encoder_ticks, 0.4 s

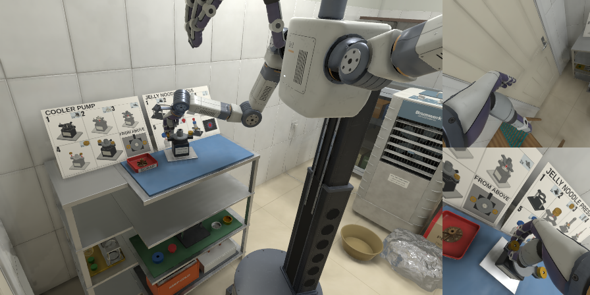R joints 10 14 -2 97 -20 -94 68, 511 -387 137, 0 1 -100, 33 -94 -1, 18, tips 17 31 124, 24 65 125, 6 62 124, -10 41 61, -21 40 55. L joints 11 115 19 108 109 -75 25, 442 402 645, 0 0 -100, -100 0 0, 96, tips 15 12 123, 21 -106 124, 4 -106 125, -13 -107 122, -28 -104 102. Torso joints 901. Camera 548 763 676, -22 -86 -47, -97 22 6
2167,2212,2031,3147,1822,982,2816,18,17,31,124,24,65,125,6,62,124,-10,41,61,-21,40,55,2174,3354,2260,3282,3284,1199,2337,96,15,12,123,21,-106,124,4,-106,125,-13,-107,122,-28,-104,102,901

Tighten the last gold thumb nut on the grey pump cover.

2349,2083,2136,2904,1617,764,3191,3,21,46,119,23,56,123,6,58,122,-9,41,58,-21,40,52,2172,3356,2262,3282,3286,1199,2339,96,15,12,123,21,-106,124,4,-106,125,-13,-107,122,-28,-104,102,901
